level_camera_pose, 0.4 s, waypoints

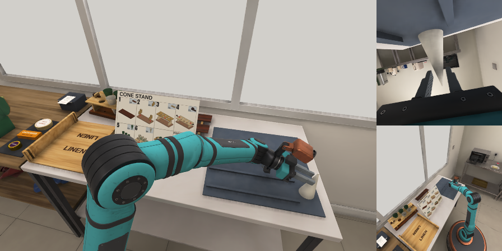R 462 605 467, 89 24 -39, 40 0 92, 31. Camera 700, 0 61 79, 100 -1 0
R616651367589524461540500592031

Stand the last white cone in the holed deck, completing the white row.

R618653366589524461540500592023
